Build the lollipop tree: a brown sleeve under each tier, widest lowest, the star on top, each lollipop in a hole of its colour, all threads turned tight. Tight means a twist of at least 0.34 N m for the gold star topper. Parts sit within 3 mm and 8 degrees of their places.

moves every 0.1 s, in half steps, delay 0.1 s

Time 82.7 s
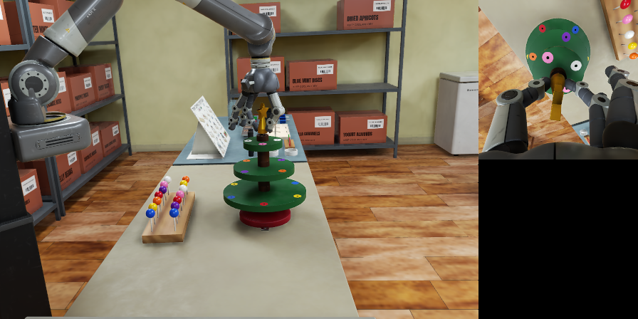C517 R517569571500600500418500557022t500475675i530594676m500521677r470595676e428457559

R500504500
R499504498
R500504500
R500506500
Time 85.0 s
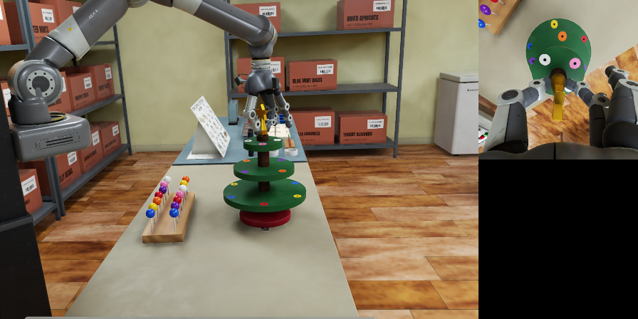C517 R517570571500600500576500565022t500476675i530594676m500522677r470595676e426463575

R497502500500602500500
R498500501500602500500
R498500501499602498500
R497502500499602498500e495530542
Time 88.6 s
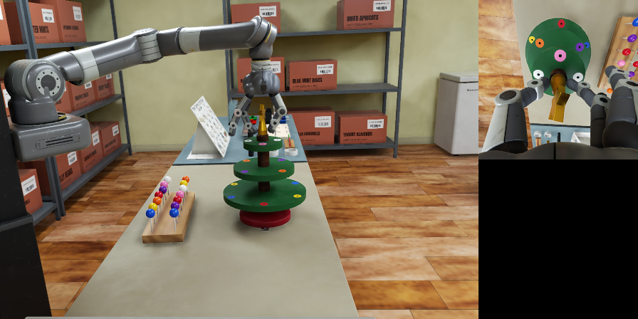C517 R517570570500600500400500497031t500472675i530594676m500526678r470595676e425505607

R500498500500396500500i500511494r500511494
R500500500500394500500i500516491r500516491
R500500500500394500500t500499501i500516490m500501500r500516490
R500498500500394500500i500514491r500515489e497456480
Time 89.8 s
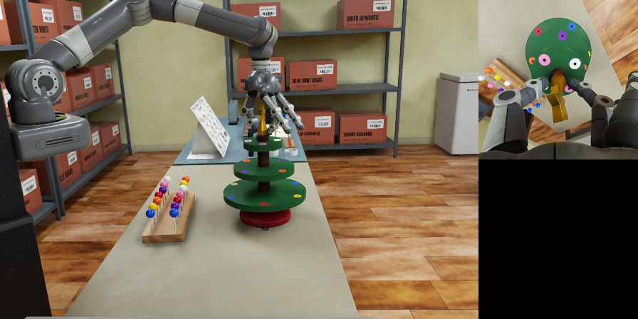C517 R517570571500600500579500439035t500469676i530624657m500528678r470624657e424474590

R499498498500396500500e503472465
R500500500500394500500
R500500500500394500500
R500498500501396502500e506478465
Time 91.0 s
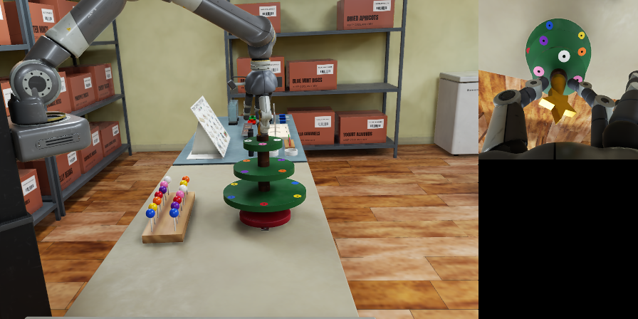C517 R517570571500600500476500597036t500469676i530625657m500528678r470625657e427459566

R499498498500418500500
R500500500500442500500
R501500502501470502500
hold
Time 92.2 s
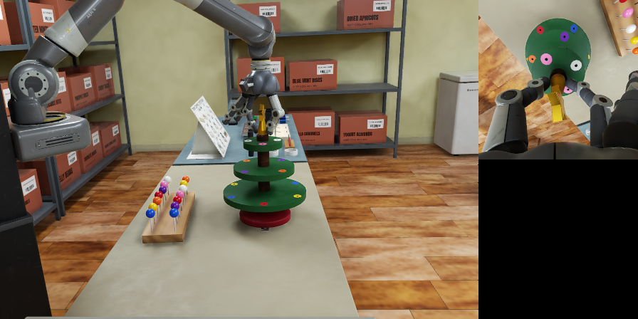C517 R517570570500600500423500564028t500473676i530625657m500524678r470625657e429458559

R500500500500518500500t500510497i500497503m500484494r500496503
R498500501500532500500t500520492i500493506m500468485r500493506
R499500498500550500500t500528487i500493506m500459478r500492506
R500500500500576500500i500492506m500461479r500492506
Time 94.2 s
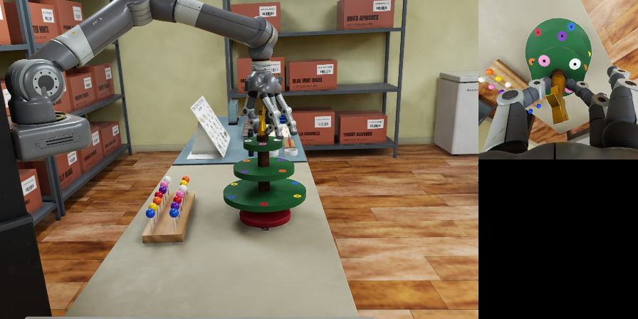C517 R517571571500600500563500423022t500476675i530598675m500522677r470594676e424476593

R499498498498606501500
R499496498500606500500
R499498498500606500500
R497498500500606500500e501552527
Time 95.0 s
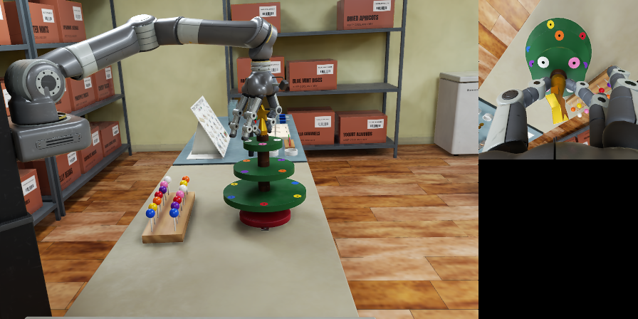C517 R517571570500600500417500444022t500476675i530598676m500521677r470594676e424497605

R497496500500602500500
R497496500500582500500
R498496501500558500500
R498496501500532500500
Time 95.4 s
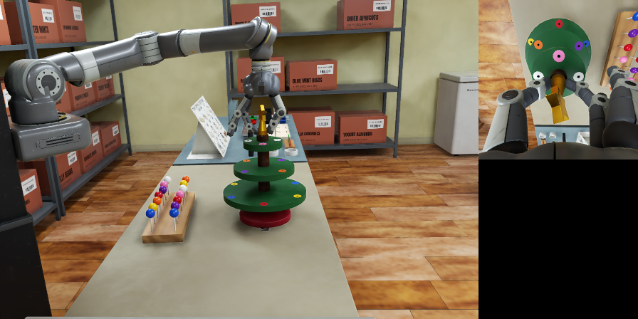C517 R517571570500600500401500515022t500476675i530598676m500521677r470594676e426509608

hold
hold
R498496501500494500500t500520492i500499500m500469486
R498496501500490500500t500507498m500489497
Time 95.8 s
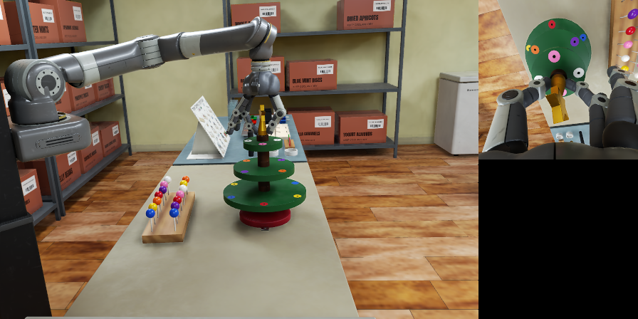C517 R517571570500600500404500529022t500476675i530598676m500521677r470594676e426511608

R498496501500482500500t500499500i500501500m500501500
R500498500500472500500t500498500i500501500m500502500
R500498500500460500500t500497499m500503499
R500498500500448500500
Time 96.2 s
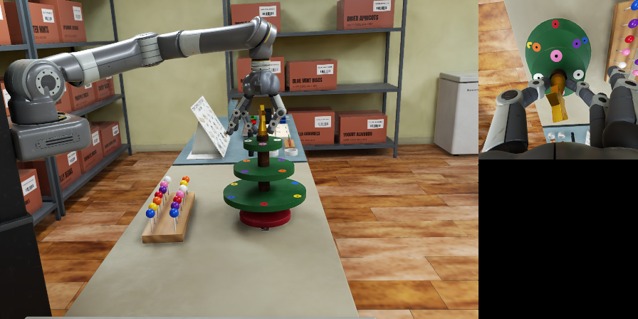C517 R517571571500600500401500516027t500474675i530598675m500524678r470594676e426509608

R497500500500424500500t500498500m500501500e494464495
R499500498500404500500t500499500m500501500
R500500500500396500500i500507496m500502500r500509496
R500498500500394500500t500499500i500513492m500502500r500514493e497450482
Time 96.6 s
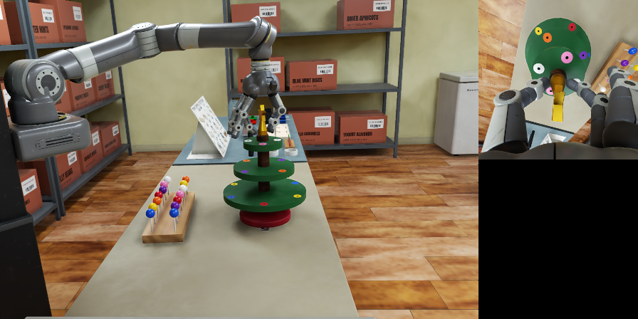C517 R517571571500600500408500461031t500472675i530598676m500526677r470594676e425500606

R500498500500394500500t500498501i500519488r500519489
R499500498500394500500i500515490r500516490
R499500498500394500500i500513490m500501501r500515489
R500498500500396500500i500509493r500511491e499456476
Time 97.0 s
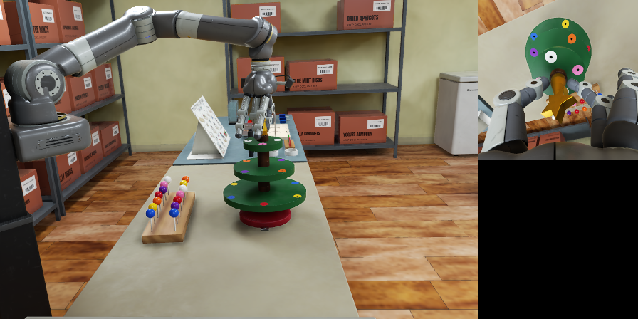C517 R517571571500600500467500406034t500470675i530615665m500527677r470612667e424488601

R500498500500394500500
R500500500500394500500i500504497r500504496
R500500500500396500500
R500498500500396500500r500502499e500466467
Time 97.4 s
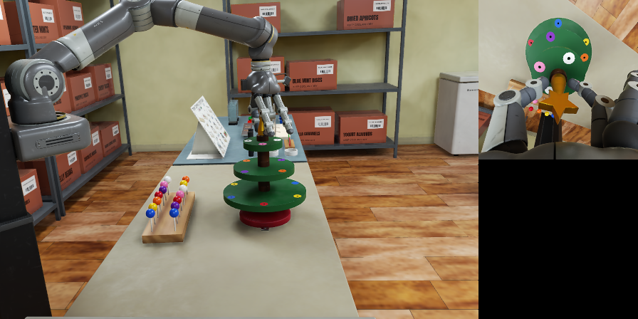C517 R517571571500600500547500412035t500470676i530624658m500528678r470623658e424478594

R500498500500394500500
R500500500500394500500i500501499
R499498498500396500500
R499500498500394500500i500502498e503474468
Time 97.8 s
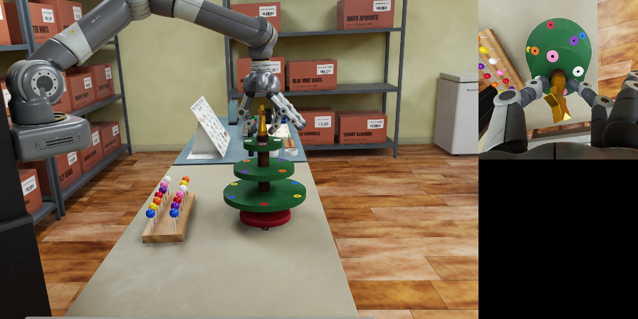C517 R517571571500600500597500475035t500470676i530623658m500528678r470625656e425470586

R500500500500394500500
R498500501500396500500
R500498500500396500500
R500500500500394500500
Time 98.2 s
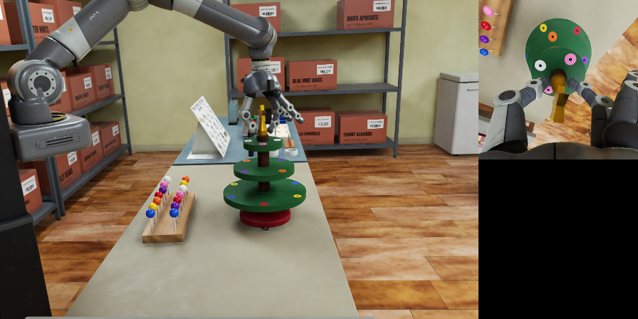C517 R517571571500600500584500554035t500470676i530623659m500528678r470624657e425464578

R500500500500394500500e507486467
R500500500500394500500
R500500500500394500500
R502498499500396500500
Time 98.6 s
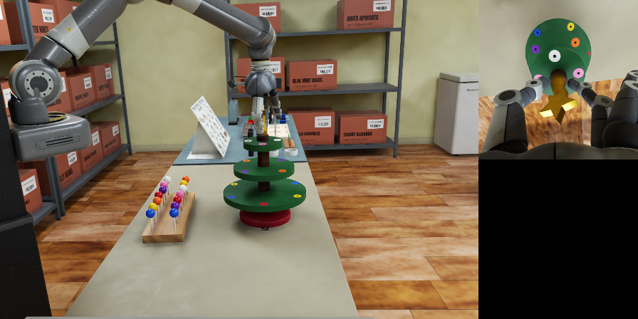C517 R517571571500600500516500599035t500470676i530623659m500528678r470624657e427460569

R499500498500396503500
R500500500500398500500e508494474
R500500500500416500500
R500500500500442500500
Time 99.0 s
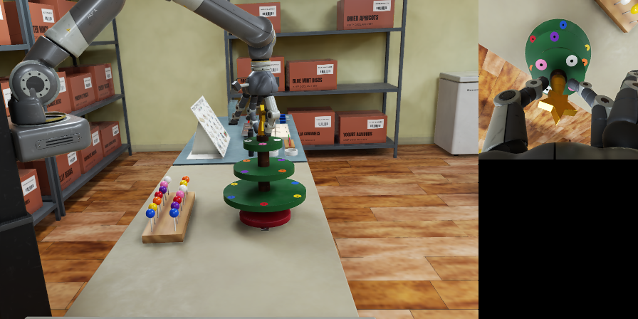C517 R517571570500600500439500580035t500470676i530623659m500528678r470624657e428458562

R500500500500470500500
hold
hold
R500500500500506500500t500504500i500502498m500495500
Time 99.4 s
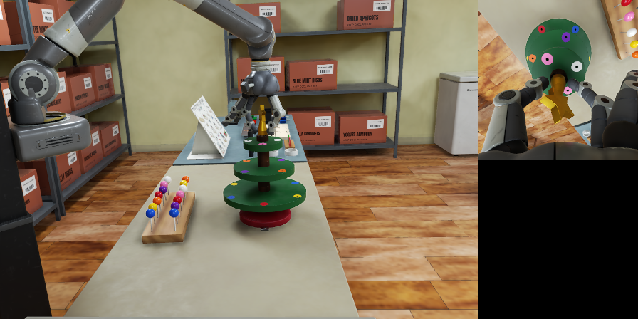C517 R517570570500600500420500559035t500470676i530623659m500528678r470624657e429458559

R500500500500508500500t500505500
R500500500500510500500m500494500
R500500500500510500500t500505500m500494500
R500500500500512500500t500504499m500493498
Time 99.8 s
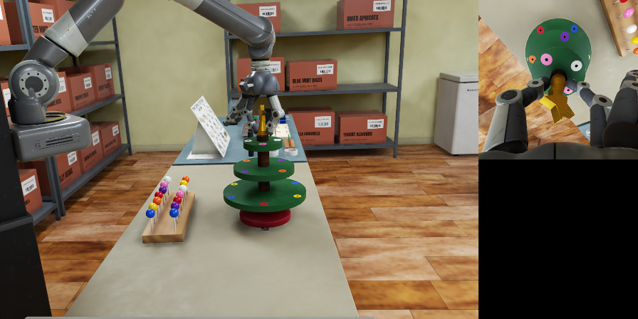C517 R517570570500600500423500564028t500473676i530622660m500524678r470624657e429458560

R500500500500518500500t500514495i500499500m500477491r500497503
R498500501500534500500t500524490i500496503m500463481r500493506
R500500500500552500500t500527488i500493506m500459478r500490508
R500498500500576500500t500528487i500494505m500459478r500492507
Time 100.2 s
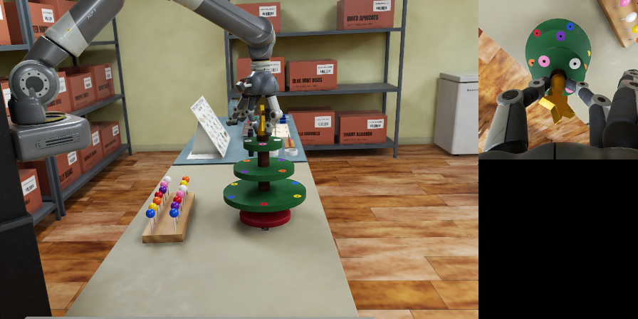C517 R517571571500600500435500576023t500475675i530618663m500521678r470622660e428458561

R500498500500596500500t500527488i500495503r500492506e493508533
R500498500500604500500i500496503r500492505
R500498500500606500500i500497502r500492505
R499498498500606500500r500493505
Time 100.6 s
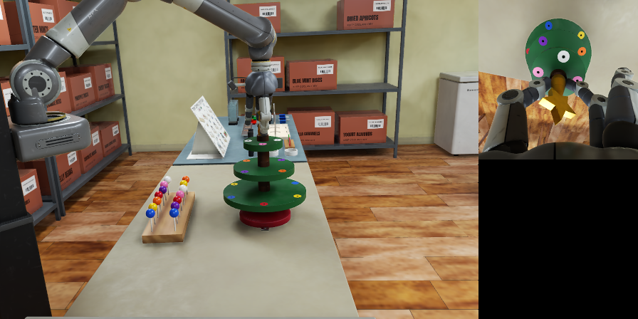C517 R517571571500600500498500600022t500476675i530608670m500521678r470611668e428460568

R499498498499606498500r500492505e491514540
R500498500499606498500r500494503
R500498500500604500500i500499501r500500499
R499498498500606500500r500499500
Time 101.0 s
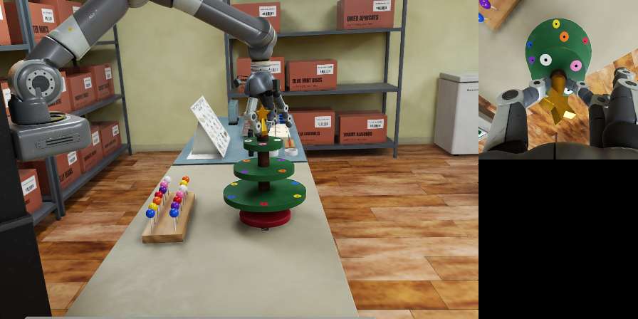C517 R517571571500600500572500569022t500476675i530608670m500521678r470602674e426463576

R499498498500606500500r500496502e493526543
R499498498500606500500i500500499r500494503
R499498498498606501500
R499498498498606501500r500497501
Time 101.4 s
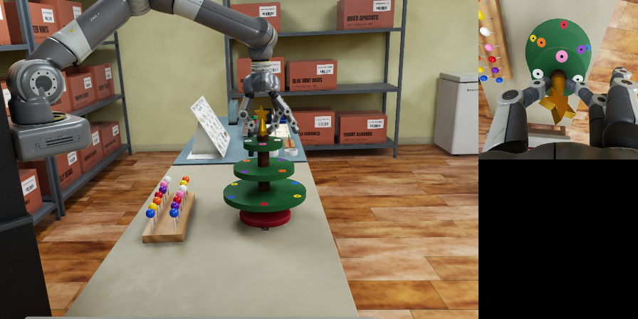C517 R517571571500600500600500494022t500476675i530606672m500522678r470599675e425469584

R499498498499606498500r500497501
R499498498499606498500e495538539
R499498498500606500500
R499496498500606500500
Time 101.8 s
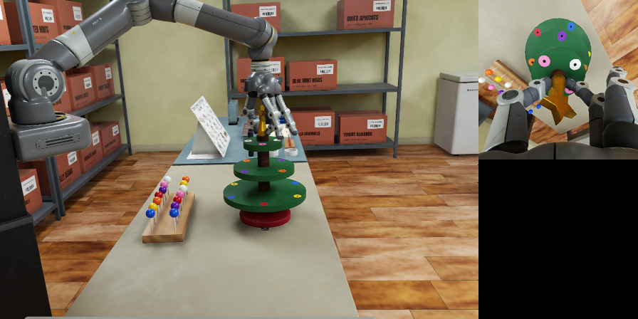C517 R517571571500600500563500422022t500476675i530602674m500521678r470595676e424476593

R499498498500606500500e499546534
R499498498500606500500
R497496500500606500500
R497496500500606500500
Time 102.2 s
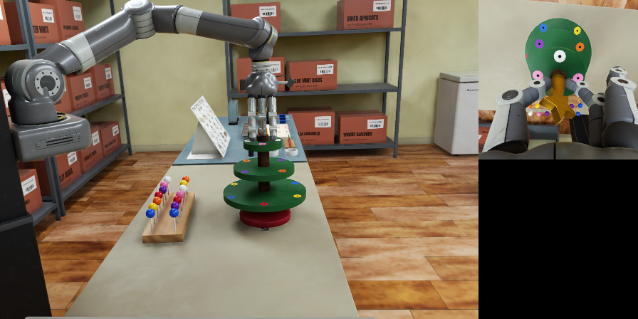C517 R517571571500600500485500401022t500476675i530602674m500521678r470595676e424486600

R497498500500606500500e504556525
R497498500500606500500
R497496500500606500500
R499496498500606500500
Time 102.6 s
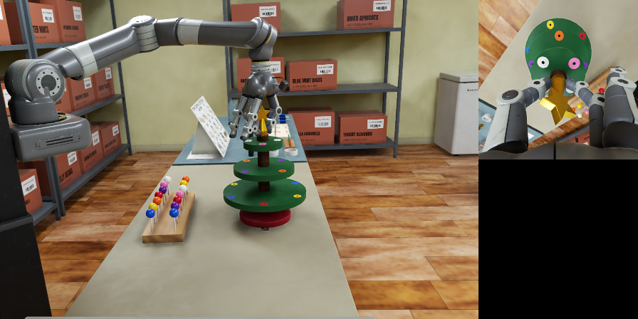C517 R517571570500600500417500444022t500476675i530602674m500521678r470595676e424498605

R497498500500602500500e506552511
R498496501500582500500
R498496501500558500500
R498496501500532500500
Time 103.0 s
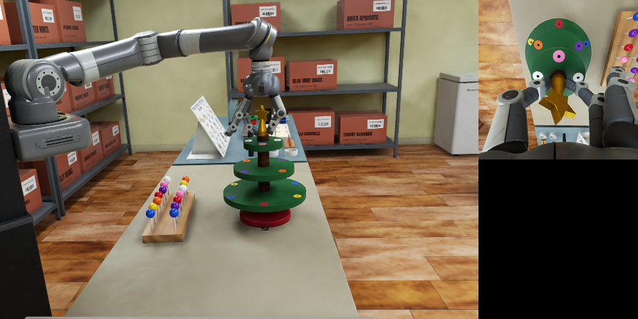C517 R517571570500600500401500515022t500476675i530602674m500521678r470595676e425509608

hold
hold
hold
hold
R498496501500494500500t500514495i500503498m500478491
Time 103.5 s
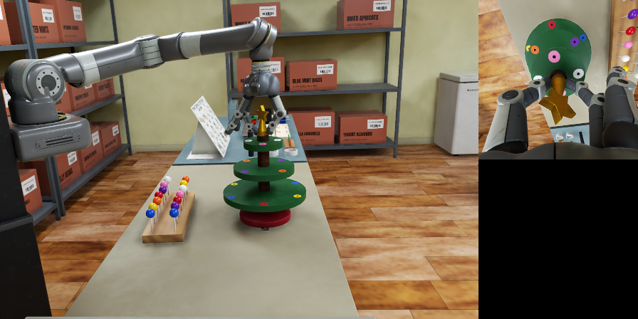C517 R517571570500600500404500529022t500476675i530602674m500521678r470595676e426511608

R498496501500490500500t500499500i500501500m500499500
R498496501500482500500t500498500m500501500
R500498500500474500500t500498500m500502500
R500498500500462500500t500497500m500503500
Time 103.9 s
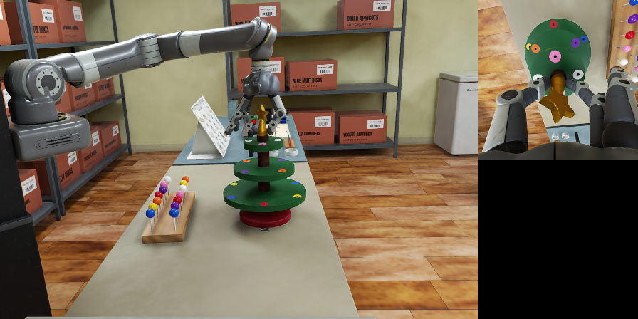C517 R517571570500600500403500522026t500473676i530602674m500523678r470595676e426509608

R499498498500448500500m500504500r500502499e498478497
R499500498500424500500t500497500i500504498m500504500r500505497
R499500498500404500500t500499500i500510494r500513493
R500500500500398500500t500499500i500515490r500520489
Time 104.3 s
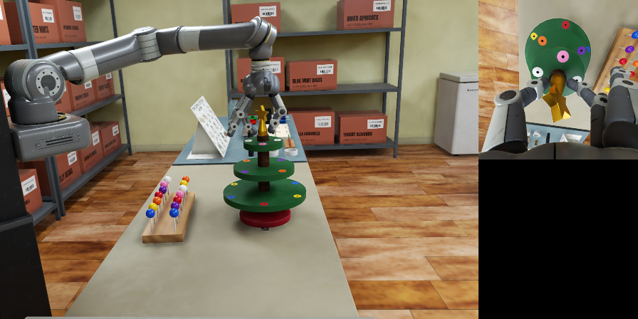C517 R517571570500600500402500480033t500471676i530604673m500527678r470596675e425503607

R500500500500396500500i500511492r500519488e495450484
R500500500500394500500t500499500i500508494r500515489
R500498500500396500500i500505496r500506495
R499498498500396500500i500505496r500508493e499454476
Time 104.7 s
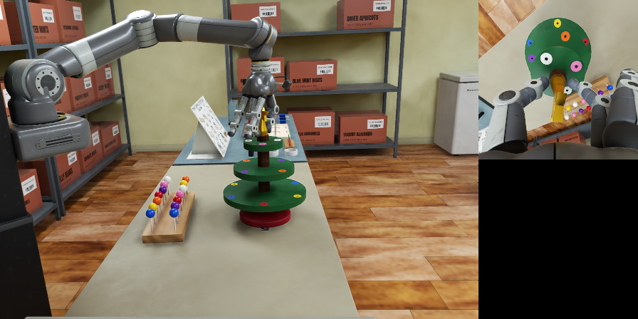C517 R517571571500600500448500415035t500470676i530616665m500529678r470616664e424491603

R499498498500396500500i500505495
R500500500500396500500i500505495r500508493
R500500500500396500500i500505496r500505496
R500498500500396500500i500505496r500505496e501464472
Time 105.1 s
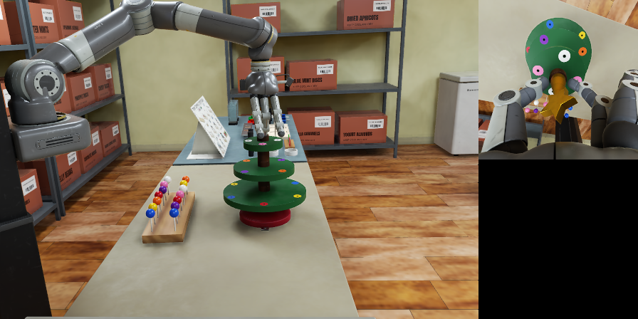C517 R517571570500600500526500403036t500469676i530619662m500529678r470621661e424481596

R500498500500396500500i500505496r500501499
R498494501500396500500i500502498
R500488500500396500500r500501499
R500480500500396500500
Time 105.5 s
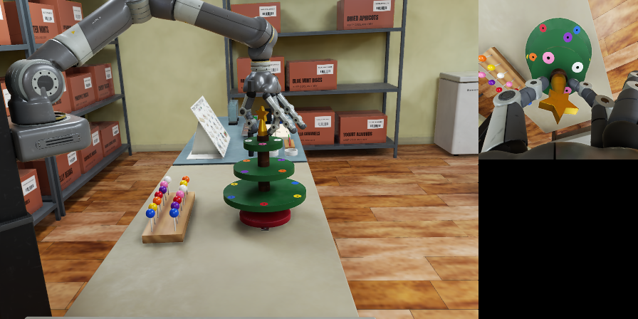C517 R517570571500600500588500453036t500469676i530624658m500529678r470623658e424472589

R500472500500400500500e497466464
R500462500500418500500
R500456500500442500500
R500456500500470500500
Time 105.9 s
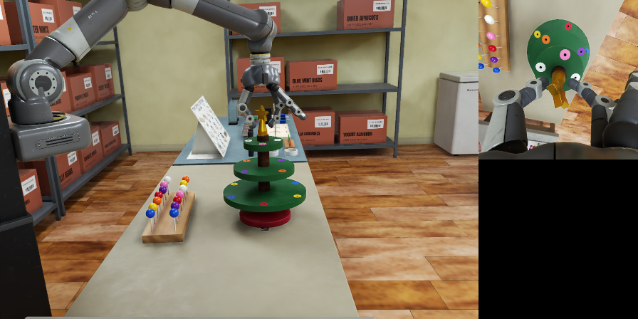C517 R517564570500600500597500525036t500469676i530625657m500529678r470623658e423464580

R500462500498492501500
R500478500
hold
hold
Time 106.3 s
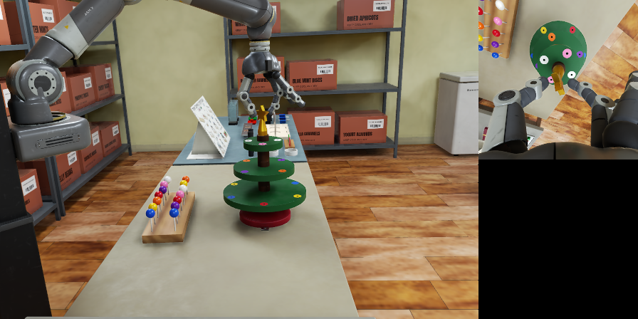C517 R517556571500600500592500538036t500469676i530625657m500529678r470623658e422460577

R500500500500520500500t500504500m500495499r500501499
R500500500500544500500m500494499
R500500500500568500500t500504500m500494500
R500500500500586500500m500496499e497522532
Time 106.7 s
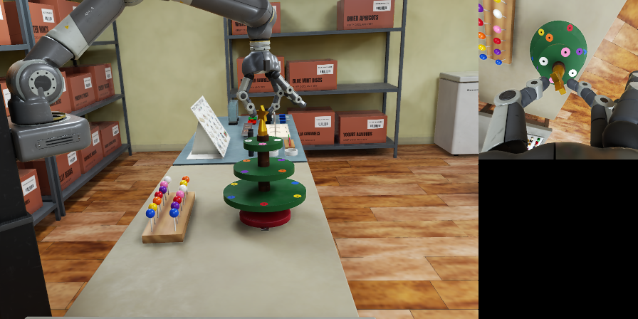C517 R517557570500600499597500522031t500472676i530625657m500526678r470623659e422461579

R500500500500584500500t500511497i500495504m500484495r500499500
R498500501500572500500t500502500i500499500m500496499r500502498
R500500500502566499500t500507498i500496503m500489497r500500499
R500500500502566499500t500510497i500493505m500483494r500498501e498522527
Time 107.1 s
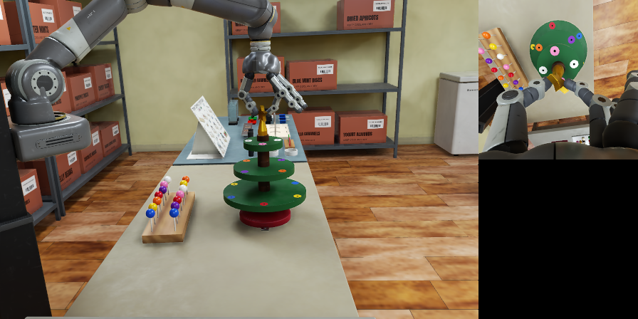C517 R517557571500600500592500461021t500476675i530622659m500521677r470620662e422466585

R498500501500568500500t500508497m500485495r500494505
R498500501500566500500t500506498i500492506m500489496r500494505
R498500501500566500500t500503499i500492505m500493498r500496503
R498500501500566500500t500501500i500492505m500496499r500497502
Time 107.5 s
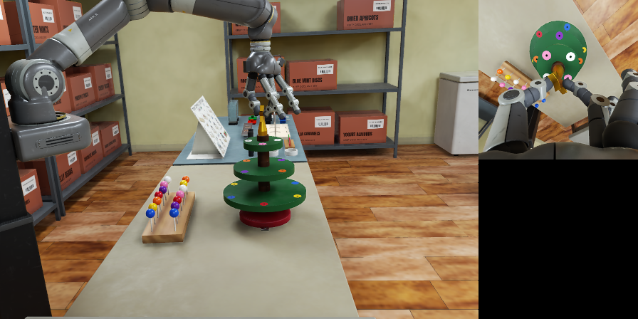C517 R517557570500600500561500421016t500479674i530615664m500518677r470613667e422471591

R500500503500566500500i500493504m500497500r500499500
R498500501500568500500t500500501i500497502m500498500r500502498e503532523
R500500500500566500500t500499501i500500501m500498500
R501500502500566500500i500504498m500499499r500501499
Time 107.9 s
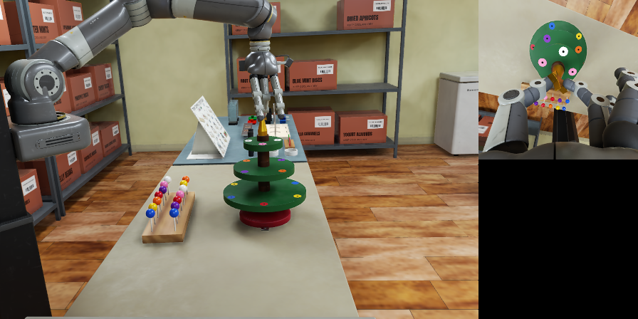C517 R517557570500600500512500401018t500478675i530607669m500519678r470610668e422477596

R500500500500566500500i500506497r500502498
R500502500500566500500t500499500i500507496r500504497
R500502500500566500500i500507496m500499500r500505496e505538519
R500502500500568500500i500505496r500505496
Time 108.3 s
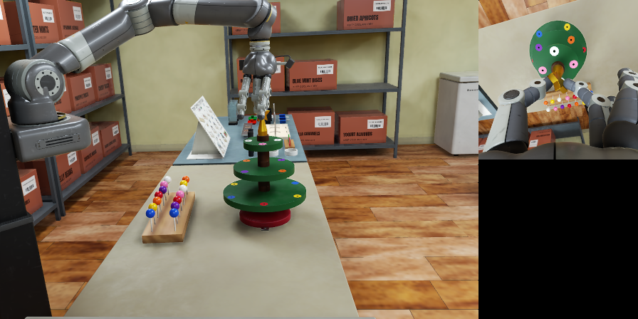C517 R517557570500600500462500408020t500477676i530613666m500520677r470613666e422483600

R500502500500568500500i500504497r500504497
R500500500500566500500i500504496m500499500r500504497
R500502500500566500500i500506495
R500502500500566500500
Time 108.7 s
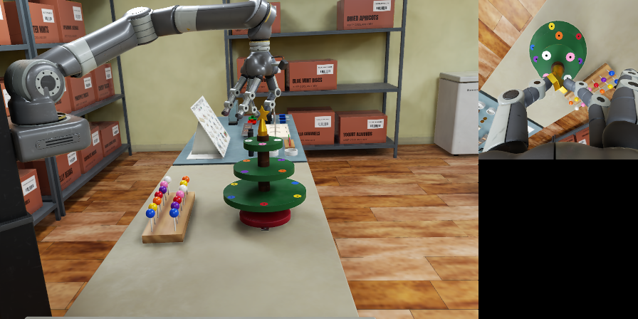C517 R517557571500600500420500439021t500476676i530617664m500520678r470619662e423491603

R500500500500566500500i500505496r500502499e512540509
R500502500500566500500
R502502499500566500500
R500500500500568500500r500501499
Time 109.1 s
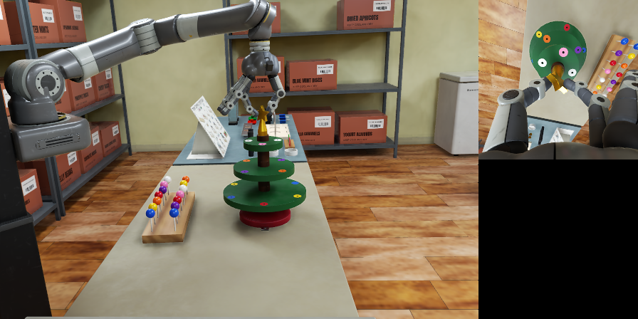C517 R517557571500600499401500487021t500476676i530621660m500520678r470622660e425500606

R502502499500568500500i500501499
R502502499500562500500
R499502498500536500500
R499502498500512500500
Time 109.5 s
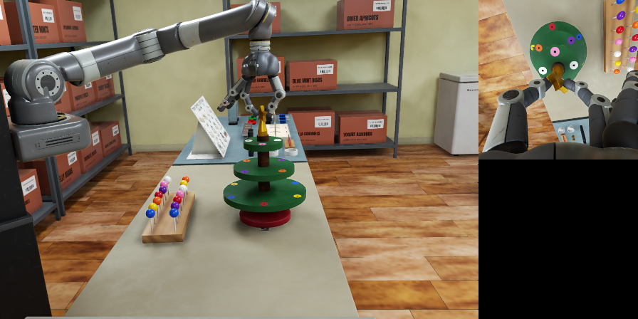C517 R517557571500600499407500537022t500476676i530622659m500521678r470621661e427507606

Ri500499500m500499500
hold
R500500497501502502500
R500500497500516500500
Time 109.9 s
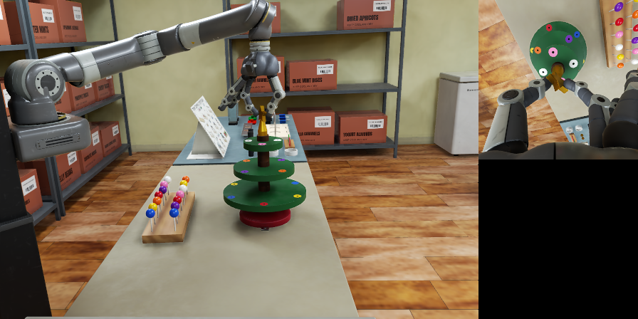C517 R517557571500600499409500542022t500475676i530621659m500521678r470620661e427508606

R499502498500528500500
R500502500500532500500
R500502497500528500500
R499502498500516500500
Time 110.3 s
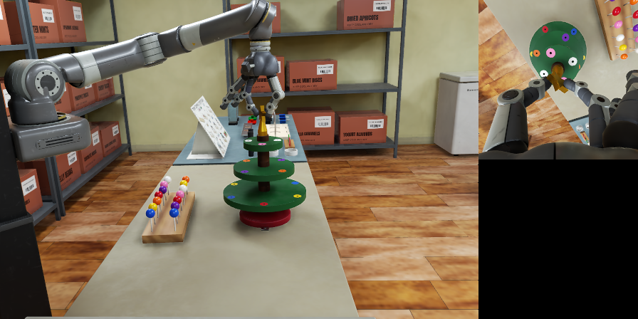C517 R517557571500600500418500557022t500475676i530622659m500521678r470620661e428510606

hold
hold
R499500498500486500500m500499500r500502498e500500500
R499496498500470500500r500501499
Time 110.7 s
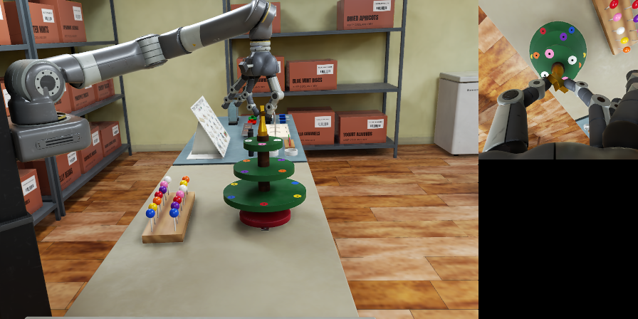C517 R517557571500600500422500562023t500475676i530622659m500521678r470620661e428511606

R499486498500458500500t500499500m500501500r500501500
R500476500500450500500t500497500m500503500r500501499
R500470500500446500500t500495500m500506500r500502498
R500474500500444500500t500496500i500502499r500503497
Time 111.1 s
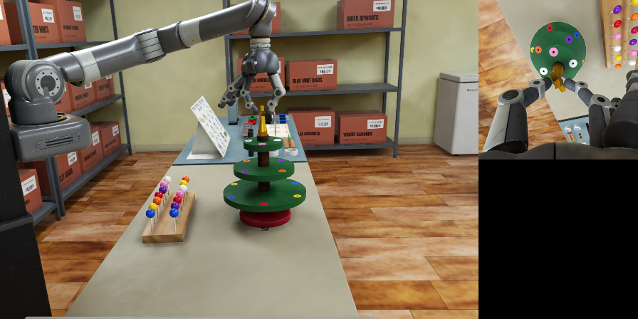C517 R517554570500600500406500535024t500475676i530622659m500522678r470619662e427505605

R500482500500426500500r500504497
R500492500500404500500i500502499e489448489
R500496500500396500500r500503498e489448486
R500498500500396500500
